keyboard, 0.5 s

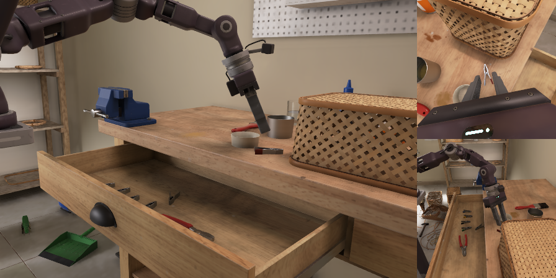R 141 166 847, 41 91 -3, -6 0 -100, 32. Camera 1118, 0 23 97, 100 -2 0

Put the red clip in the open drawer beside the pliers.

> d3 f2
